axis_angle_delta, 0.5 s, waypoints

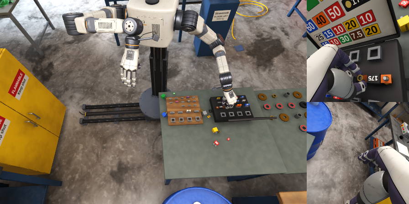R 520 19 1380, 0 0 -100, 100 0 0, 96, tips 15 -12 123, 21 106 124, 4 106 125, -13 107 122, -28 104 102. L 343 576 953, 0 0 -100, -73 -68 0, 3, tips 15 -33 124, 16 -59 126, 7 -43 74, -9 -40 66, -21 -39 59. Base. Camera 1008 240 2019, -48 -14 -86, -22 98 -4

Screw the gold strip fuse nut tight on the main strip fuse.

right position: 0.0 0.0 0.0
left position: -0.1 -0.1 -0.1; rotation: 0.01 0.04 -1.00 2.1; gripper: 0.0; thumb: 0.3 -3.0 -1.3; index: 0.6 3.2 -1.7; middle: 0.0 0.0 -0.4; ring: 0.0 0.0 -0.4; little: 0.1 0.0 -0.3
base: 0.0 0.0 0.0
